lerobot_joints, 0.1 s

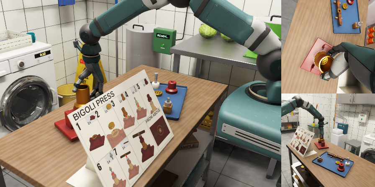R joints -18 53 70 56 131, 668 215 155, 24 56 -80, -30 -74 -60, 65, tips 7 6 124, 22 87 125, 4 86 125. Torso joints 725. Base. Camera -86 809 617, 56 -70 -44, -78 -63 3
{"j1.pos": -18.0, "j2.pos": 53.2, "j3.pos": 70.1, "j4.pos": 56.4, "j5.pos": 130.6, "grip.pos": 68, "thumb_x.pos": 7.4, "thumb_y.pos": 6.3, "thumb_z.pos": 123.6, "index_x.pos": 22.3, "index_y.pos": 87.3, "index_z.pos": 125.3, "middle_x.pos": 3.9, "middle_y.pos": 85.9, "middle_z.pos": 125.1, "t1.pos": 725.1, "forward.pos": 0.0, "left.pos": 0.0, "turn_left.pos": 0.0}

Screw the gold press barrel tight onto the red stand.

{"j1.pos": -19.0, "j2.pos": 53.3, "j3.pos": 70.1, "j4.pos": 57.0, "j5.pos": 151.6, "grip.pos": 53, "thumb_x.pos": 22.4, "thumb_y.pos": 20.5, "thumb_z.pos": 123.5, "index_x.pos": 20.1, "index_y.pos": 79.4, "index_z.pos": 125.3, "middle_x.pos": 3.8, "middle_y.pos": 83.3, "middle_z.pos": 124.9, "t1.pos": 724.9, "forward.pos": 0.1, "left.pos": 0.0, "turn_left.pos": 0.0}
